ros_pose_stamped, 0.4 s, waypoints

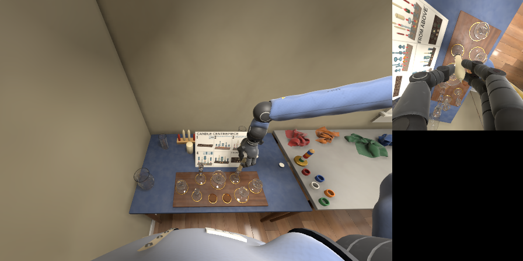R 536 -296 277, -2 -1 -100, -95 -31 2, 10, tips 0 -16 176, 15 17 178, -15 15 177. Base. Camera 136 -9 985, 68 0 -74, -1 -100 0
pose: {position: {x: 0.5360, y: -0.2958, z: 0.2767}, orientation: {x: 0.810, y: -0.587, z: -0.008, w: 0.010}}
gripper: {position: 0.0095}
thumb: {thumb_x: 0.0000, thumb_y: -0.0158, thumb_z: 0.1757}
index: {index_x: 0.0152, index_y: 0.0172, index_z: 0.1776}
middle: {middle_x: -0.0152, middle_y: 0.0153, middle_z: 0.1773}
base: {forward: 0.0000, left: 0.0000, turn_left: 0.000}

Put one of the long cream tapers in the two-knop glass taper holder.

pose: {position: {x: 0.5360, y: -0.2950, z: 0.2744}, orientation: {x: 0.810, y: -0.587, z: -0.007, w: 0.009}}
gripper: {position: 0.0000}
thumb: {thumb_x: 0.0000, thumb_y: -0.0167, thumb_z: 0.1757}
index: {index_x: 0.0152, index_y: 0.0161, index_z: 0.1776}
middle: {middle_x: -0.0152, middle_y: 0.0143, middle_z: 0.1773}
